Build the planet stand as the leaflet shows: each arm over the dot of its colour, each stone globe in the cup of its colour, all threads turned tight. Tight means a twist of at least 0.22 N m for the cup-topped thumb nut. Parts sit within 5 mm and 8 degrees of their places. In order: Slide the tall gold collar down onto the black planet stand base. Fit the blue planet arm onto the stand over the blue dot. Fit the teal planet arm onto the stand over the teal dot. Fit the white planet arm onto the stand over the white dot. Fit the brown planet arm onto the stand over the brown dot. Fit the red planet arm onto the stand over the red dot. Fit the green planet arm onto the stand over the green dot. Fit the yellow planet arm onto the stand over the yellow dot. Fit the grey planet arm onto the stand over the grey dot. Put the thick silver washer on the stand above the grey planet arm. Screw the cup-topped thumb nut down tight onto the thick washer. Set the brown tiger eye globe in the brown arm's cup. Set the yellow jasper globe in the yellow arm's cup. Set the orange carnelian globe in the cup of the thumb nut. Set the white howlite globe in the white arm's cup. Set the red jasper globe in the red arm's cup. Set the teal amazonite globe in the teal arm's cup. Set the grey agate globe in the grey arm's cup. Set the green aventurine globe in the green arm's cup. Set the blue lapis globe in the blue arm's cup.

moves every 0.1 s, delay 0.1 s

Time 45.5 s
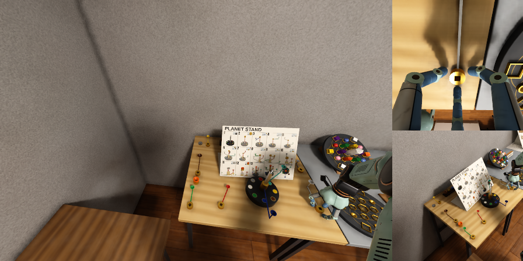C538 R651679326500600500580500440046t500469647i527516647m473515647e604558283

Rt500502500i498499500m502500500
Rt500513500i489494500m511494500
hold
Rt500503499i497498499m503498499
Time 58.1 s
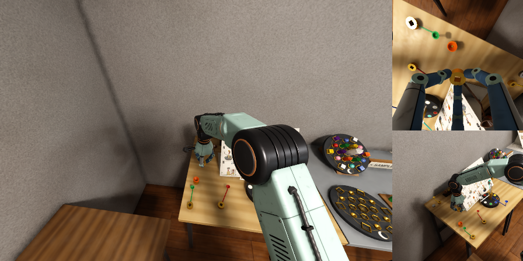C538 R511645371500600501532499595027t500478646i519511646m482510646e533551296

R544465474500541500500
R549472475500542500500
R552478477500542500500
R556482479500542500500
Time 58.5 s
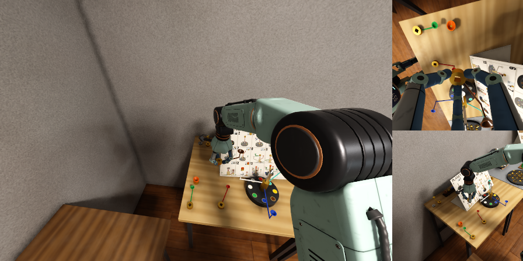C538 R531631360501600502581498559027t500478646i519511646m482510646e543535282

R559488483499541501500
R561492486499540501500
R563495488499540500500
R564498490499538500500
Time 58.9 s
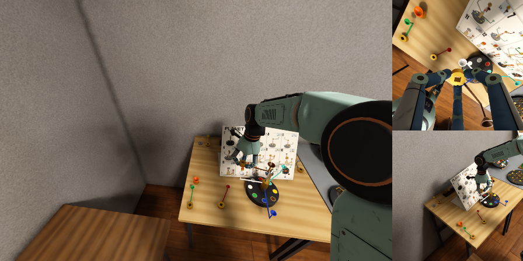C538 R556626353499600502600501501027t500478646i519511646m482510646e553528274

R561502492499534500500
R556504494499529500500
R542504496500520500500
R527504497500512499500
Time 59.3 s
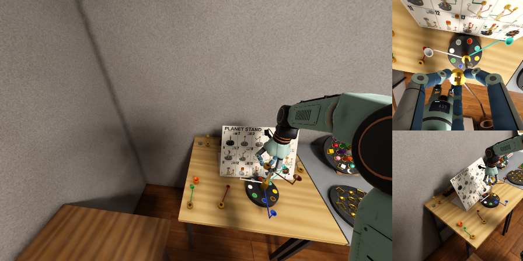C538 R582627349498600501589502454027t500478646i519511646m482510646e562527272

R513502499500506499500
R504501500
hold
hold
hold
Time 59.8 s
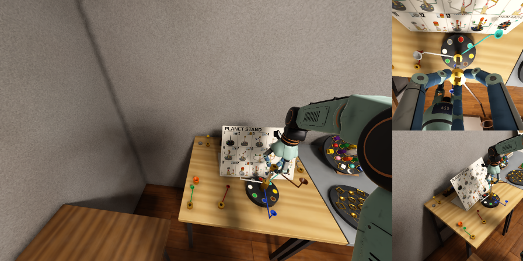C538 R587628349499600501585502447027t500478646i519511646m482510646e565528273

R499500501500498497500
R499501503500497495500
R499503502
R500505500
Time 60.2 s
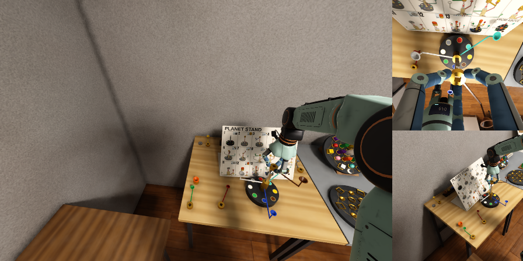C538 R587628349503600501586498449027t500478646i519511646m482510646e564528273

R500506499
R500506500
R500505500
R500505500
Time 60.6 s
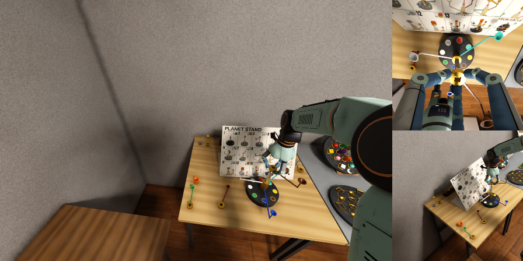C538 R587631349503600501586498449027t500478646i519511646m482510646e564529274

R500506500
R500506500
R500505500
R500505500
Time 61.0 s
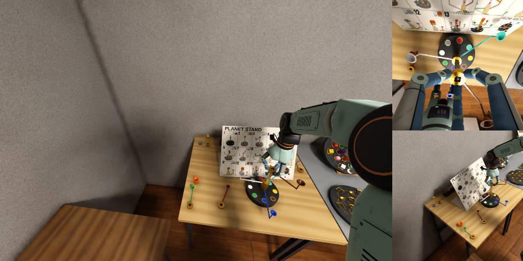C538 R587633349503600501586498449027t500478646i519511646m482510646e565530275

R500505500
R500505500
R500505500
R500505500
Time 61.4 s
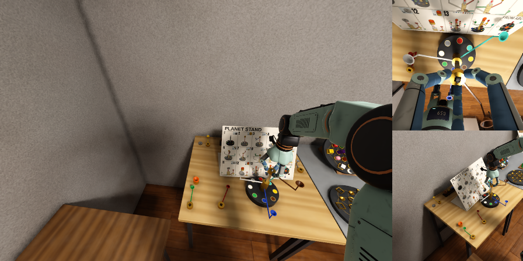C538 R587636349503600501586498449027t500478646i519511646m482510646e565530276

R500505500
R500505500
hold
hold
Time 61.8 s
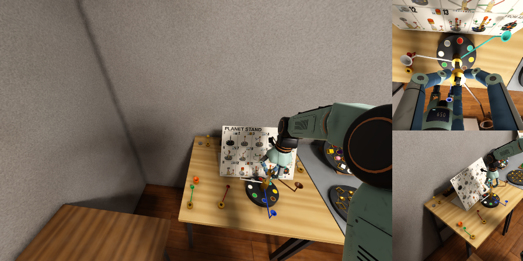C538 R587638349503600501586498449027t500478646i519511646m482510646e565531277

hold
R500512500500499499500
R500524500
R500528500
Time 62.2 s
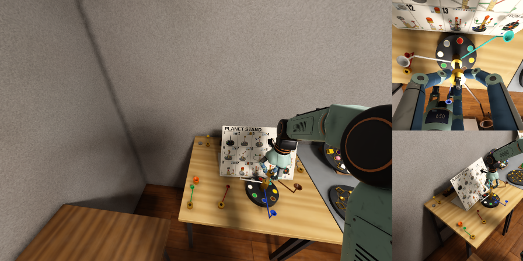C538 R587641349504600501586497450027t500478646i519511646m482510646e565532278

R500526500
R500521500i490493495m509494496
R500516500
R500510500
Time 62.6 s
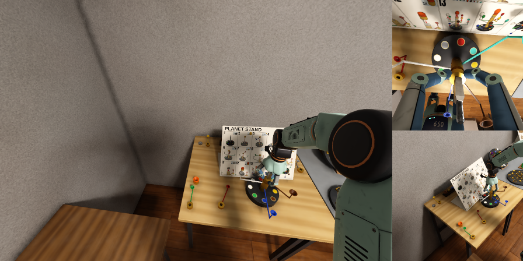C538 R587652349504600501586497450027t500478646i519511646m482510646e566536282

R500506500
hold
hold
Rt500506498i493494497m507496497
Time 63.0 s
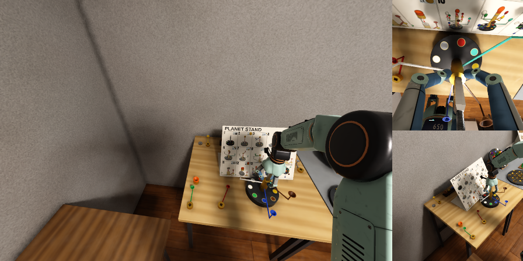C538 R587654349504600501586497450027t500478646i519511646m482510646e567537284

Rt500502499i497498499m503499499
Rt500499500i501501500m499501500
Rt500497500i503502500m497502500
Rt500495500i504502500m495502500
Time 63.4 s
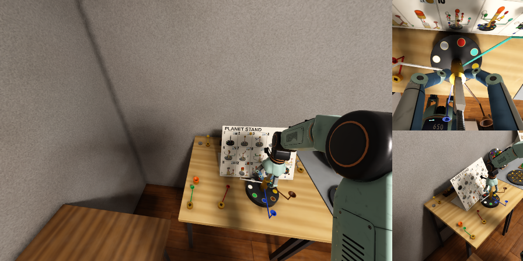C538 R587654349504600501586497450030t500477646i520512646m481511646e567537284

Rt500492500i507503500m492504500
Rm494504500
hold
R500498500
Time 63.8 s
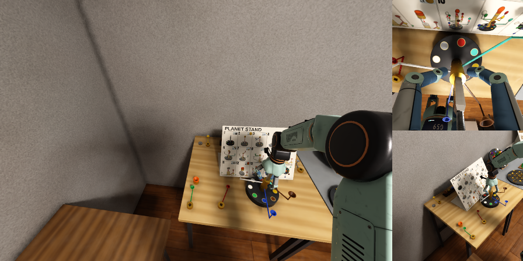C538 R587654349504600501586497450044t500469646i526515646m474515646e567537284

R500487500t500500501m499500501
R500474500
R499462500500502500500
R498454500500504501500
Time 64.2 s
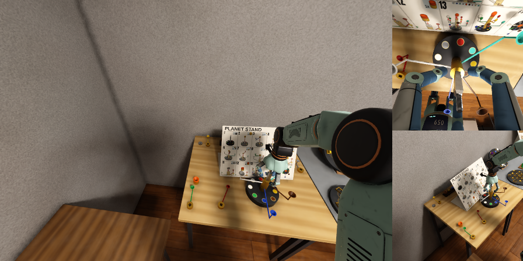C538 R587646349504600501586497449047t500469647i527515646m473515647e566535281

R496452501500506501500
R493456501500507500500
R487469500500506500500
R481485498500505501500
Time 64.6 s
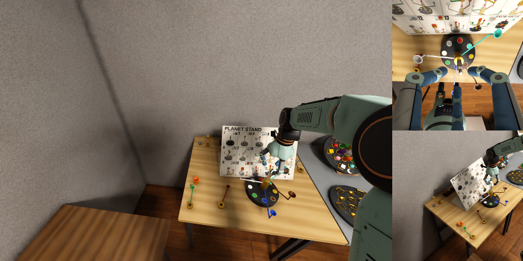C538 R584626350504600502581498442046t500469647i527515646m473515647e563528273

R471505495501506501500
R462521492501507501500
R457532488500509501500
R455538486500510501500
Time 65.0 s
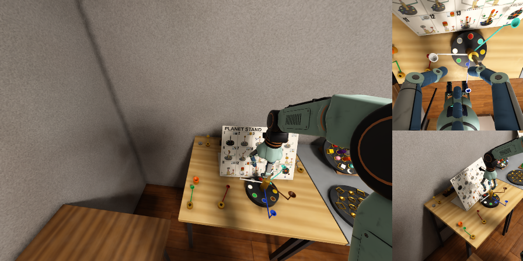C538 R571630347502600502575500434046t500469647i527515646m473515647e559526270

R455540484500510501500
R455540483499510501500
R456540482499510501500
R457541482499510501500
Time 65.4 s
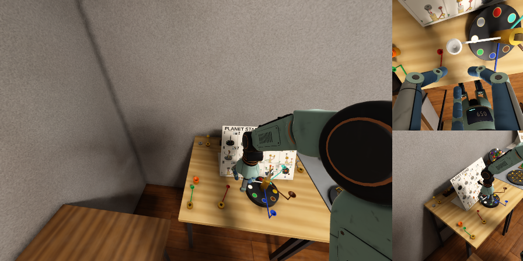C538 R551648340502600501564500423046t500469647i527515646m473515647e553528274

R460539483499508502500
R465535485499506501500
R474526489500504501500
R484517493
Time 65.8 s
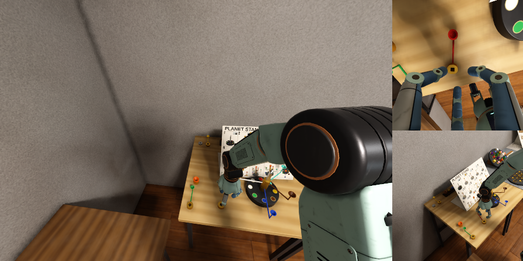C538 R534664333501600499555499417046t500469647i527515646m473515647e545533280

R493508497
hold
R500500500
hold
R500501500
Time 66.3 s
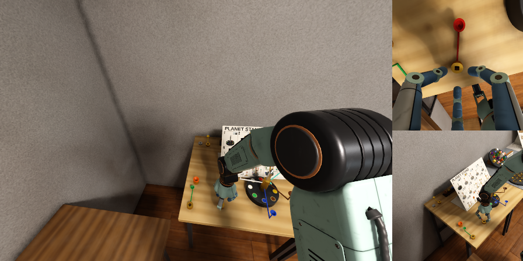C538 R531667332500600500555500416046t500469647i527515646m473515647e543535283

R500510500
R499519499
R499523500
R500523500
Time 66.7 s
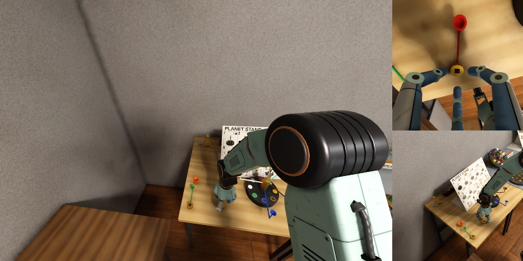C538 R531673332500600500555500416046t500469647i527515646m473515647e542537285

R500517500
R500510500
R500505500
hold
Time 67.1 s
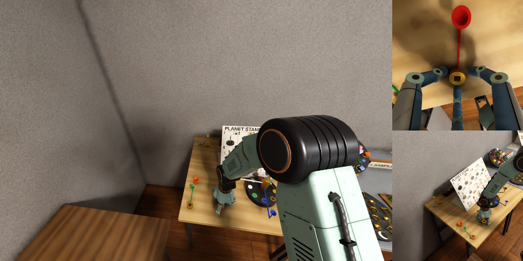C538 R531679332500600500555500416046t500469647i527515646m473515647e541542290

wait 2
Rt500513500i490495501m511494500
hold
Ri490494500m511494499
Rt500500499m506497499
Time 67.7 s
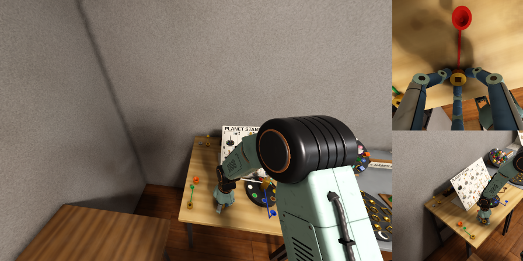C538 R531680332500600500555500416029t500479647i520512648m480511648e541542290

Rt500504498i495497497m505497497
Rt500509496i490495495m510495495
Rt500513495i486493493m514493493
hold
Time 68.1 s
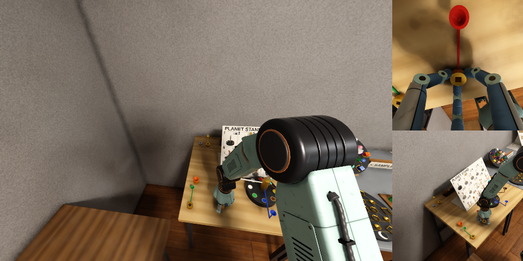C538 R531680332500600500555500416027t500480647i520511647m481510647e541542290

hold
Rm513492493
Rt500510496
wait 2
R500485500
R501468501500499500500
R503452502500497500500
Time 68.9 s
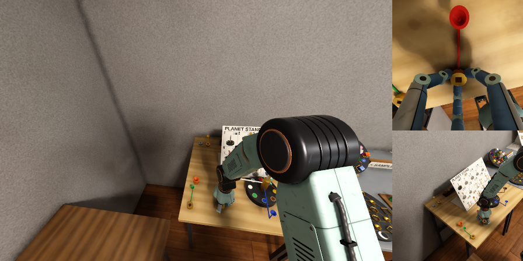C538 R531677332500600500555500416027t500481647i520511647m481511647e542540288

R506442505500496500500
R512439509500495500500
R518442513500494500500
R527448517499493501500
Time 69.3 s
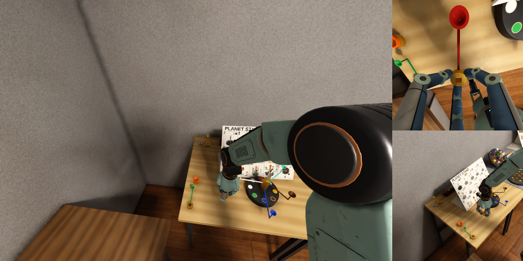C538 R534654334500600501560501420027t500480647i520511647m481511647e546529275

R536454520499493500500
R545463520500493500500
R551471519500493500500
R557479516500493500500i485493493m513492494
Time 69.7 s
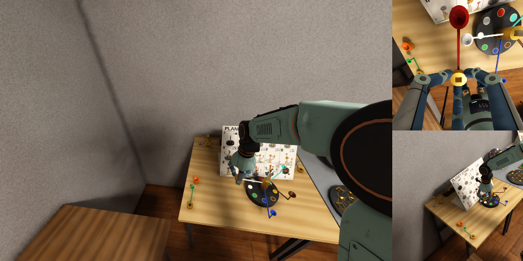C538 R549633342499600500568501426027t500480647i520511647m481510647e552524269

R559486514500494499500
R557493511501495499500
R552498508501495499500
R540502505
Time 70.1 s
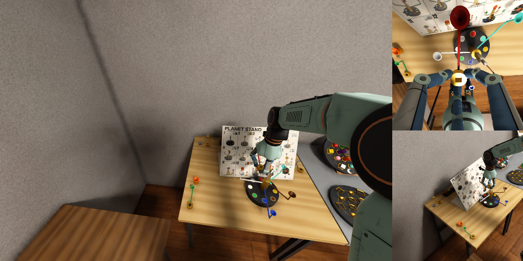C538 R574626348499600501574501433027t500481647i519512647m481510647e560526271

R526503503500499499500
R512502502
R504500501
hold
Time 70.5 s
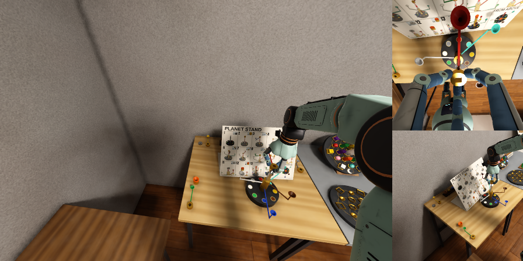C538 R587627349499600501576501435027t500481647i519512647m481510647e565529273

hold
R499500500
R499501500
R499502500501501500500
R499504500
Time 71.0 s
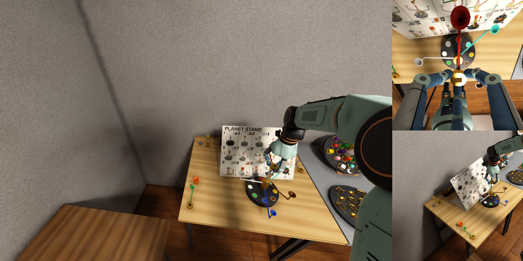C538 R587627349500600501576501435027t500481647i519512647m481510647e565529273

R499505501
R500505501
R500505500
R500505499
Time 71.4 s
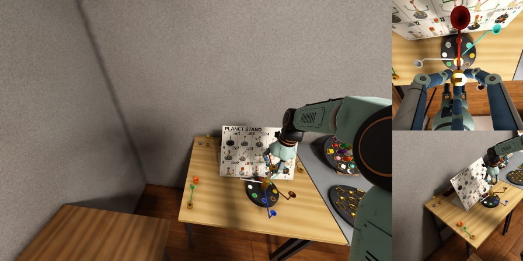C538 R587630350500600502576501435027t500481647i519512647m481510647e565529274

R500505500
R500506500
R500506500
R500505500
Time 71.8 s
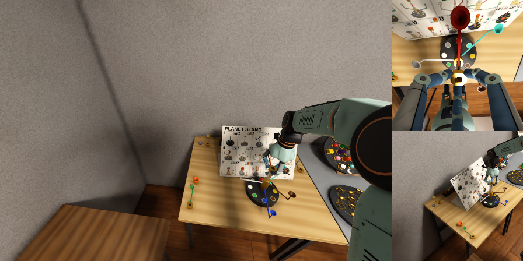C538 R587632350500600502576501435027t500481647i519512647m481510647e565530275

R500505500
R500505500
R500505500
R500505500
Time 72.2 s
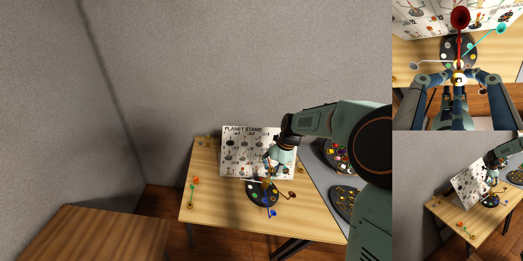C538 R587634350500600502576501435027t500481647i519512647m481510647e565530276

R500505500
R500506500
R500505500
hold
